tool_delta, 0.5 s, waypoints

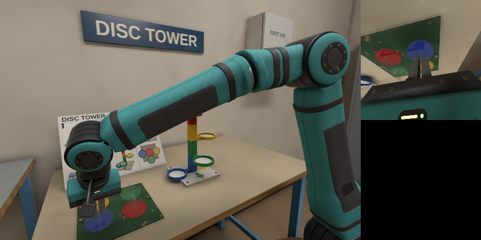R -230 320 413, -19 93 32, -86 0 -51, 5. Camera 369, 0 18 98, 100 2 0

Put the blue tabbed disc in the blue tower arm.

R444393457499500491495
